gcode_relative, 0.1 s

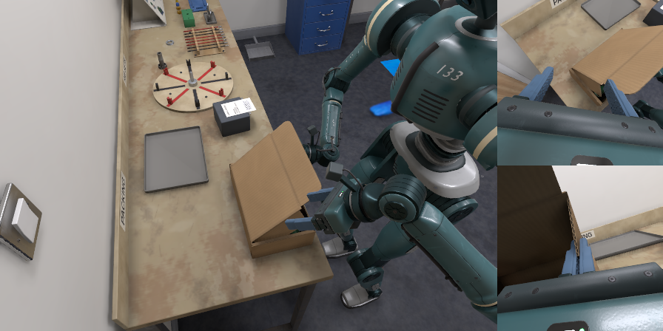R 439 -125 123, 97 -9 24, -8 -99 -8, 2. L 446 181 272, 55 -47 -69, -75 -64 -16, 84. Base. Camera 628 501 849, -13 -62 -77, -97 23 -2

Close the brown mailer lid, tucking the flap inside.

T1 G91 G1 X0.0 Y0.0 Z0.0 A0.0 B0.0 C0.0 S0.3
T2 G91 G1 X2.2 Y-15.7 Z1.2 A2.1 B2.2 C-2.7 S88.2
